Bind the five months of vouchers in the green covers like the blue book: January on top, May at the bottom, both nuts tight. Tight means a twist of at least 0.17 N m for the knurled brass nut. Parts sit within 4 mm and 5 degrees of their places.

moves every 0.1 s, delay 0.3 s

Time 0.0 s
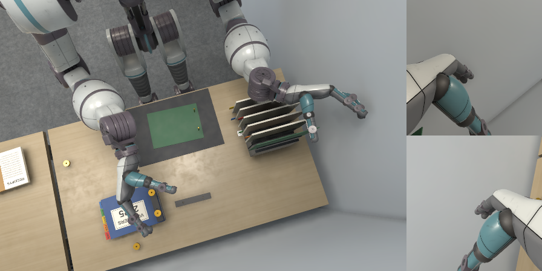C579 R471705236582494442448537423119t521486652i530630654m506630655e377760361 L594701294544488411414522454119t521513652i530370654m506370654e522755432

hold
R499501496501499502500t500503501i500497501m500496500 L500495496499502500500
R497502491503498505500t500507501i500493501m500493500 L499487491497505500500
R495504484506496509500t500510501i500490501m500490500 L498476484494508500500
R495507480509494513500t500511500i500490500m500489500 L497468478492511499500
R496511479511489516500t500510500i500490500m500489500 L496462474490514499500
R498516482512484517500t500511500i500490500m500489500e451470433 L495459475489515499500
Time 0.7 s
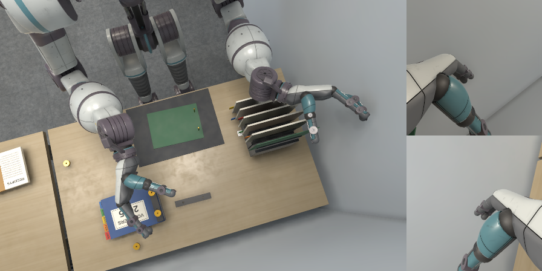C579 R470706234583499444448537423113t521491653i530624655m506625654e375759357 L594697292540486409412521458119t521513652i530370654m506370654e524755431

R500521489513479516500t500511500i500489500m500489500e445462438 L493458478488515500500
R502525497512475514500t500511500i500490500m500489500e447458448 L492459480488515501500
R503527505511473511500t500511500i500490500m500489500e451458458 L491465483487513502500
R504532510511471508500t500511500i500490500m500489500e456459467 L492474486486511504500
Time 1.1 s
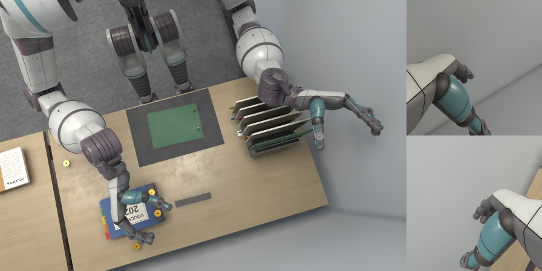C579 R469714226589528465456539419082t522507653i530609655m506609654e355748328 L591679281520470407405516475119t521514652i530370654m506370654e538754422

R505536515510470505500t500510500i500489500m500489500e462463475 L494486490486508507500
R505537518509470501500t500509500i500489500m500489500 L496495495487504507500
R506545523509470498500t500509500i500489500m500489500 L497507498490501507500
R508547526508472494500t500509500i500489500m500489500 L498507501493500505500
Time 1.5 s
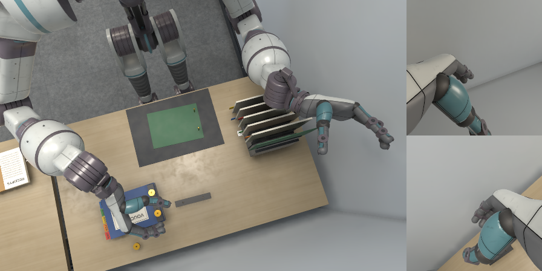C579 R471725230592540500480547414059t521518653i530598655m506597655e341736317 L587667275507455411401509487119t521514652i530370654m506370654e540755415

R512548529505475490500t500509500i500489500m500489500 L499504502496500503500
R517549532503478487500t500510500i500488500m500489500e514518513
R523546535499482485500t500510500i500493500m500495500
R528542538496487483500t500510500i500494500m500495500
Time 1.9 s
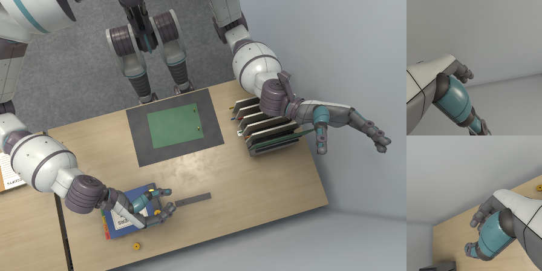C579 R473742241585534541516556419034t521529653i530584655m506583655e332726311 L586668275510445417401499489119t521514652i530370654m506370654e527759406

R532535541493492481500t501508498i500492498m500496499
R535527542490496479500t500499500i500498500m500498500
R537518542487501479500t500501500m500499500
R538511542485505480500t500507498i500496498m500497499
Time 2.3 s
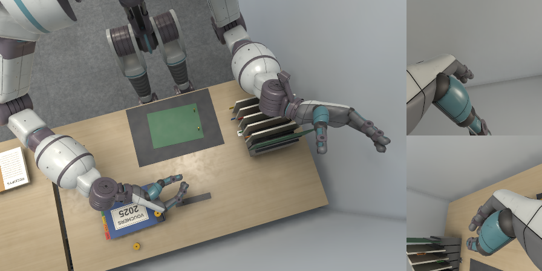C579 R485761259578515560549544425011t522542653i530572655m506574655e343740323 L586668275510444418401498489119t521514652i530370654m506370654e526759406

R534505538486508483500t502520494i500488495m500493497
R528500531489510486500t500500501i500502500m500501500
R520498522492509490500m500503501
R514499515494506494500
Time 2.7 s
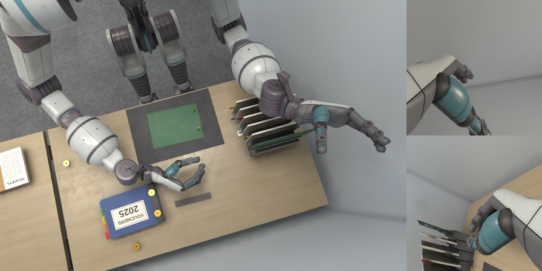C579 R500766275584504555554514417000t522549651i530566652m506570653e360754347 L586668275510444418401498489119t521514652i530370654m506370654e526759406

R508499508497504497500
R503500503499502498500
hold
hold
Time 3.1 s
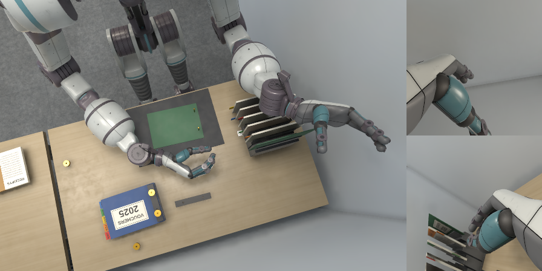C579 R507765282589500546546500411009t522544654i530573654m506573654e369758362 L586668275510444418401498489119t521514652i530370654m506370654e526759406

hold
B498502498
B492507493
B484515487
B476522480
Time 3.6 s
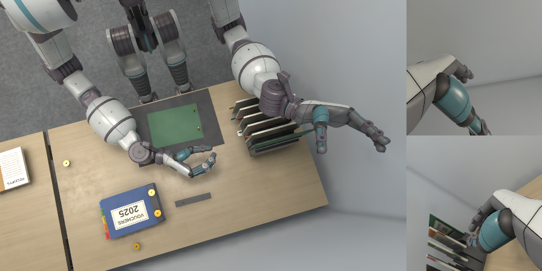C579 R507765282589500545545500411009t522543654i530573654m506573654e370758364 L586668275510444418401498489119t521514652i530370654m506370654e526759406

B469529474
B465533470
B462536468
B462536468
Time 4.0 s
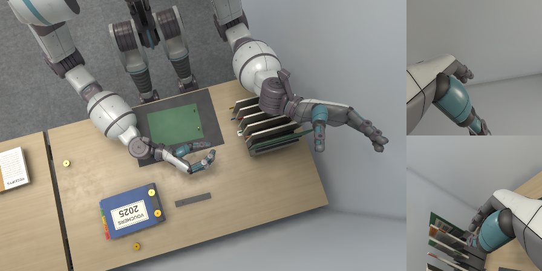C579 R506766288591499542542500409009t522543654i530573654m506573654e374758379 L585668278507444417400498493119t521514652i530370654m506370654e532759413

B463535469
B467532471
B471527475
B478521481
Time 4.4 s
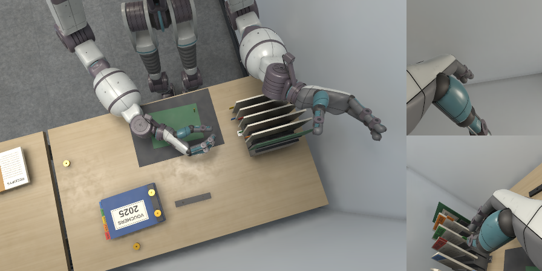C579 R507765302594500534534500406009t522543654i530573654m506573654e381758399 L585668285500444417400498501119t521514652i530370654m506370654e541759422

B485514488
B493506494
hold
hold
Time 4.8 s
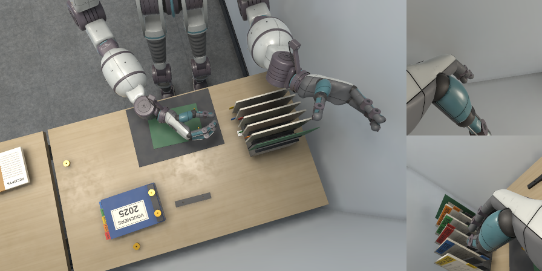C579 R509765314596500527527500404009t522543654i530573654m506573654e389758420 L585668292494444418400498509119t521514652i530370654m506370654e551759431

hold
hold
hold
hold
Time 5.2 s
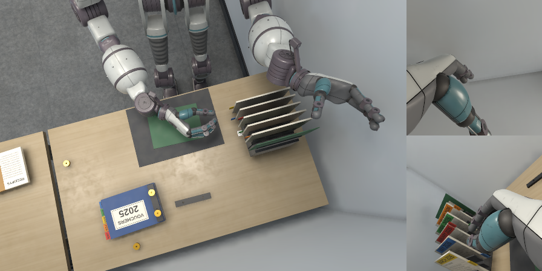C579 R508765315597500526526500403009t522543654i530573654m506573654e391758423 L584668292493444417400498510119t521514652i530370654m506370654e552759432

hold
hold
R510504501
R521508502
